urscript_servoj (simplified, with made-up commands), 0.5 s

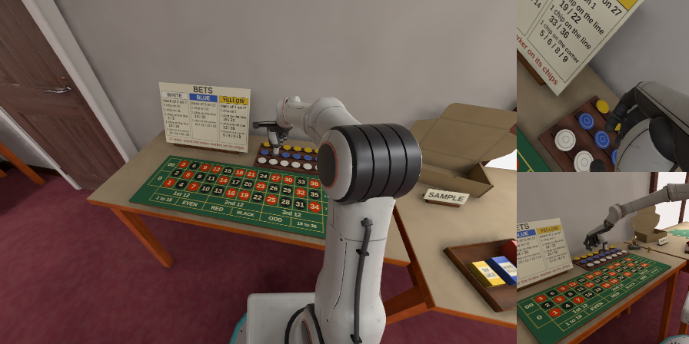R joints -4 19 92 -8 37 -11, 742 77 94, 0 0 -100, 100 10 0, 29, tips 23 32 155, 23 102 157, 9 62 106, -14 57 93, -30 56 84. Torso joints 396. Base. Camera 25 155 627, 73 -1 -69, -2 -100 0
servoj([-0.0772, 0.3350, 1.6042, -0.1422, 0.6389, -0.1970])
rq_move(201)
set_thumb([0.023, 0.032, 0.155])
set_index([0.023, 0.102, 0.157])
set_middle([0.009, 0.062, 0.106])
set_ring([-0.014, 0.057, 0.093])
set_little([-0.030, 0.056, 0.084])
set_torso([0.396])
set_base([0.000, 0.000, 0.0000])

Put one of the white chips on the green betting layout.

servoj([-0.0775, 0.3298, 1.5957, -0.1472, 0.6546, -0.2005])
set_middle([0.009, 0.063, 0.106])
set_ring([-0.014, 0.057, 0.094])
set_torso([0.345])
